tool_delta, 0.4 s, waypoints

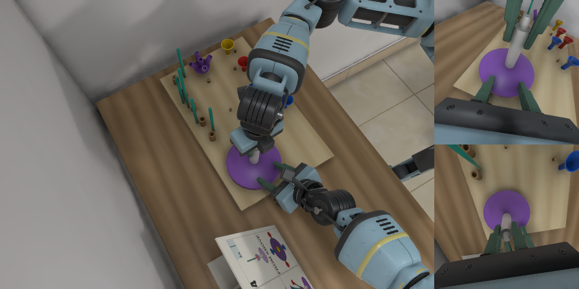R 43 855 347, -1 100 1, 84 0 53, 22. L 82 924 305, -54 62 57, 72 0 69, 50. Base. Camera 973, -5 92 39, 100 6 0

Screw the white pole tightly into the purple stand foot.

R501498503500499601496 L488500510500497500500 B500500500
